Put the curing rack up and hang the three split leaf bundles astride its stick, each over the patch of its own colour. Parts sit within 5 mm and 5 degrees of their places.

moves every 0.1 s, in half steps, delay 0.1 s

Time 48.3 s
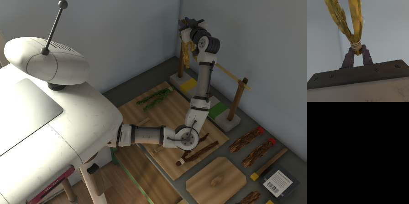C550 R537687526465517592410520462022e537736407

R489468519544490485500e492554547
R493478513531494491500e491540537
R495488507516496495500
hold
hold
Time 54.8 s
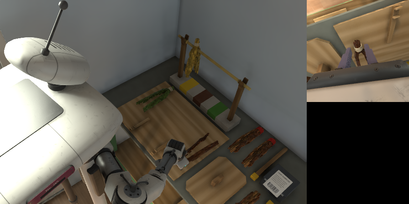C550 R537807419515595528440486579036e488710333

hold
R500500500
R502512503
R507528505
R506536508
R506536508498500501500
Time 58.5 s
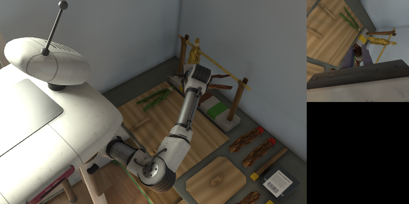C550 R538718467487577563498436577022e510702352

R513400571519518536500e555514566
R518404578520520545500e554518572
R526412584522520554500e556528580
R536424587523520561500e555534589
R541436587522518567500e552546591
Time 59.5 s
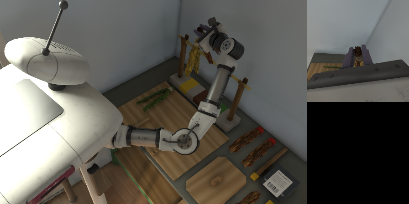C550 R552682504462528588573450547022e535719391

hold
hold
hold
R500498500500500500500
R502502503
R516520513498500504500
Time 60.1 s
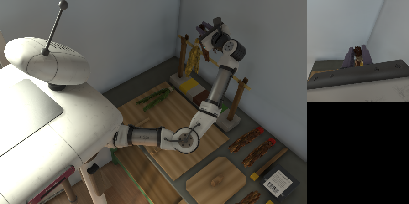C550 R554681508461520590579457543022e535721394

R530542525495500509500
R546562538490500516500
R555572543487500518500
R557574546483500521500
R556574545482500522500e504514576
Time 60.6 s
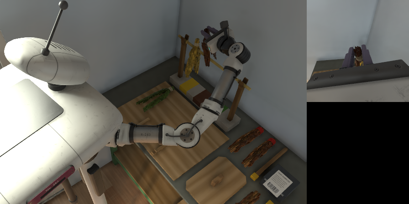C550 R563692515459521589583468546022e537724402

R550574540480500523500
R543574535482500522500
R537576527483502521500
R529578523485502520500
R518582513490502513500
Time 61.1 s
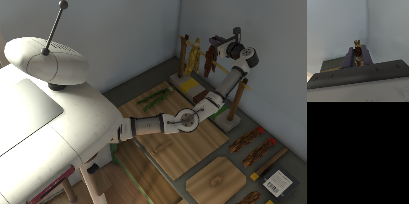C550 R575711524454526585587492550022e537727420

R509580508
R504568502498500501500e500530490
R500550500498500501518e502520493
R499526498
R499510498
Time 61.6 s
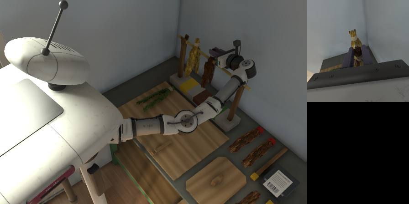C550 R577730526453527584587500549022e537734422

hold
hold
hold
hold
hold
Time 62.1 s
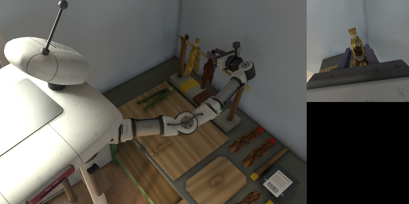C550 R577731526453527584587500549040e537735421

R508482481
R510466458502498499500
R485462436500498497500
R444474432498496491496
R411492446493490478500e496516396
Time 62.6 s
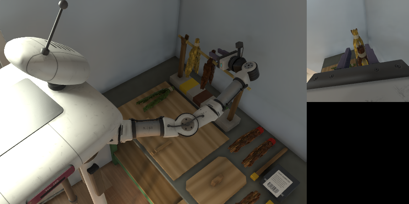C550 R577726519452528583587500550040e537734416

R392508471490482465500e495496423
R383524498485476453500e497476454
R386534514482472445500e500464484
R392542525481468441500e501454504
R397546528480464439500
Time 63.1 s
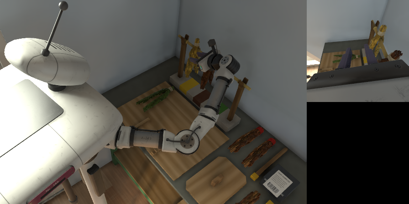C550 R551729513454551572575479563036e537733399

R406556529478460441500
R415562532475458443500
R432572534473454447500e498452571
R446582535473452450500e495460583
R467592539471450457500e490474597
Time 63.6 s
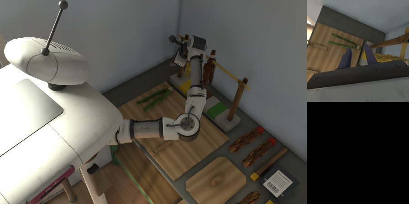C550 R529743521468584544532466588036e537720410

R484602541470450462500e486490608
R500608541468450466500e480500613
R508608542468452472500e473510614
R515606542469454476500e467522613
R522606541470456478500e460528611
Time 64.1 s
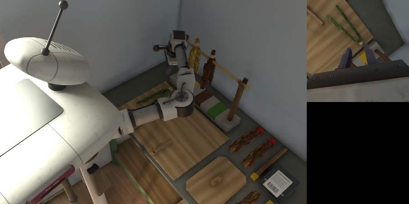C550 R525769531486599508481489598036e533718437

R527606540470456478500e452534610
R530604540469458481500e442544610
R528598539471462482500e434548606
R529592536473466486500e428550596
R524572530480472488500
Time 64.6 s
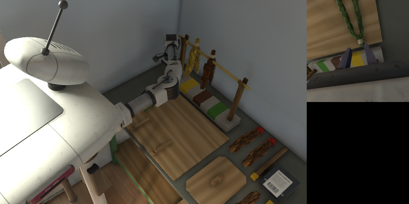C550 R531795542505598479447521582036e519727465

R519550521487480493500
R510528510493490495500
hold
hold
hold
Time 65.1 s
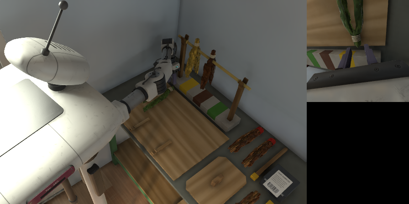C550 R535807546515594469437533570036e508735477

R503514495
R505530491500502503500
R507540487
R506536488
R504530489
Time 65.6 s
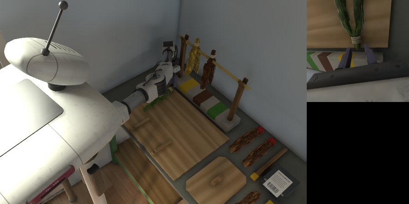C550 R536812544514594469437532571036e509738476

R504524492502500499479
R502516496
R500508497500500500500
R500502500
hold
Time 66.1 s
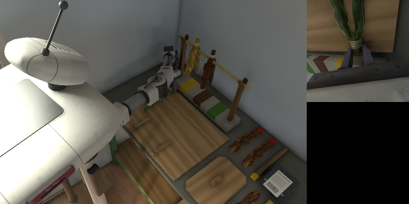C550 R537817543515594470437532571027e510740474

hold
hold
R500500500500500500492
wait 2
R499472498502498499500
R496444495504496499500e528458475
R490426487514490499500e555436444
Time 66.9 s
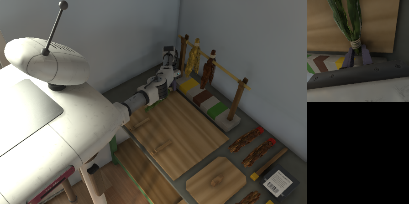C550 R537817543514594469437533570022e511740474

R483428478523482497500
R476428470530476496500
R471426464536470494500
R466422461543466494500e559438369
R462416456548462493500
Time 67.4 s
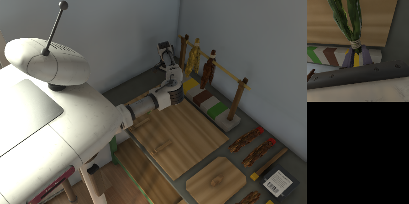C550 R532797537522597494426521565021e527724452

R460410453551460493500
R461406451552460492500
R461402451554462490500e515486339
R463398450554466490500e502496342
R467396449554468490500e492518345
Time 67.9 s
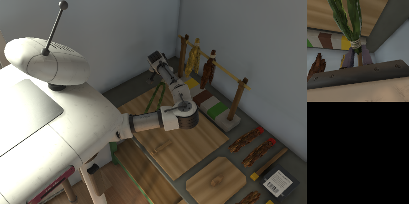C550 R523777526524589539410505544021e536714414

R473396450553472493500e482534348
R480394449555476495500e471550354
R489390447555480495500e460556363
R499388447553482493500
R511388450551482493500
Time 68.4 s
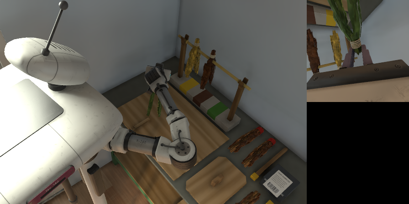C550 R516747512514555583402496519021e530722376

R523392451548480493500e445542406
R538394454545480490500
R549396456541482488500e462544449
R563402460536482487500
R572408466530482484500
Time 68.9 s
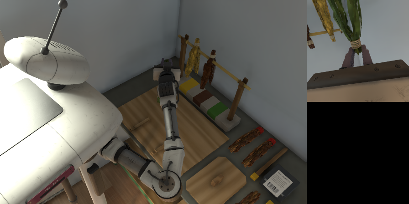C550 R521722500503520598400499503021e518733354

R579418471523482481500
R580426472519482479500e525576567
R583428475517482479500e530540570
R587432477514484479500e535510569
R591436479510484477500e538488567
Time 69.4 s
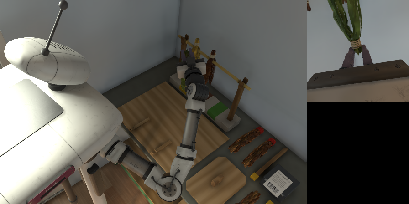C550 R542699491487497599402517488021e523756367

R592436481510484477500e539468566
R588440481508486478500
R582448484507488479500
R565460489505492483500
R548470493503494488500
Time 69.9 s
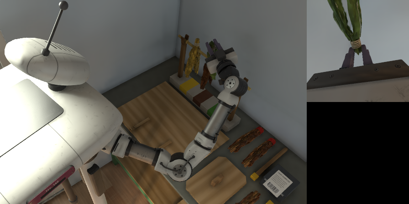C550 R565683485473494596410536476021e532748384

R525484496
R509494498
hold
hold
R514518512498500504500e501500504
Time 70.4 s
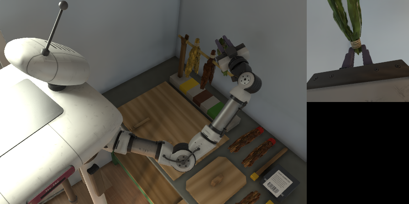C550 R571679484470495595413541474021e534742389

R529536523495500507500e503500513
R543554535492498512500e506502531
R551562541490498516500e506498533
R553568544488500517500e507498538
R552566540487502518500e510494541
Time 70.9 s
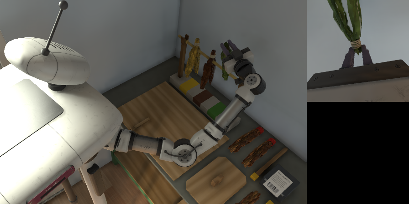C550 R579689490469497595410533471021e535742394

R550566537483502521500e508492542
R546566535482500522500e506484539
R539566533482500522500e504486537
R535566528483500521500e503488536
R527570522485502517500
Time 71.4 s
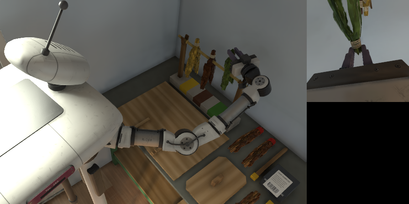C550 R592708501469505595406510468021e537740404

R521572517488502514500
R513574510
R505572503
R502558499
R502542499500500500519
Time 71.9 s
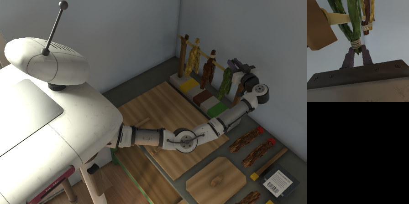C550 R596726504469509595405500469021e537745409

R500522500
hold
hold
hold
hold
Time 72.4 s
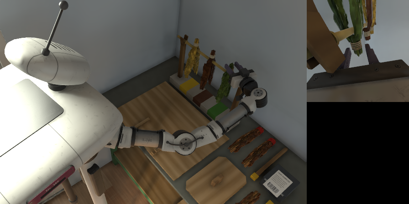C550 R596730504469509595405500469040e536748409

hold
hold
hold
hold
hold
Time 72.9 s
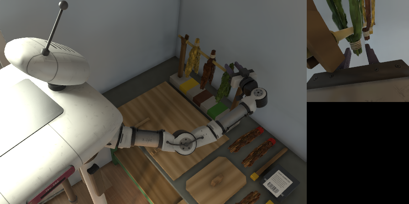C550 R596730504469509595405500469040e536748409

hold
hold
R503488482e503486488
R506476462
R491470441
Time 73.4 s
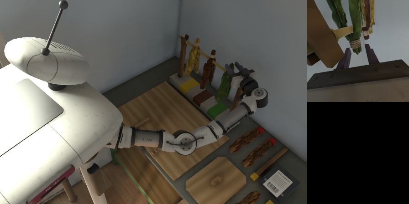C550 R596729501469509595405500469040e536747408

R465476433
R444482430e480542411
R434486430e475542410
R429488434e470540417
R430486441e468534428
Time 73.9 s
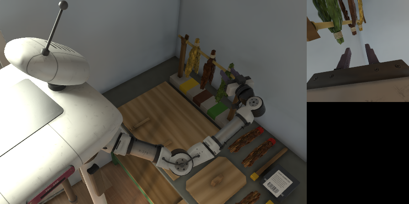C550 R585723485469509595405500469040e532753390

R439488452
R452492462
R473496478
hold
hold
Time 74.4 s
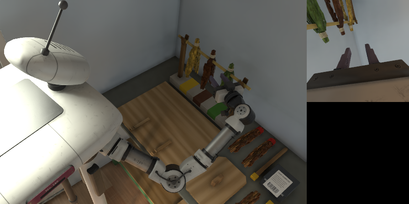C550 R573721475469509595405500469040e526761376

R500500500
hold
hold
hold
hold
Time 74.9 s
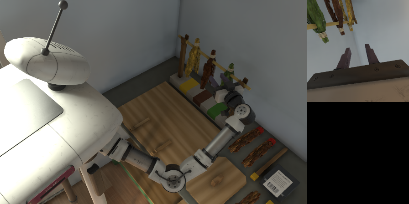C550 R573721475469509595405500469040e526761376

hold
hold
hold
hold
hold
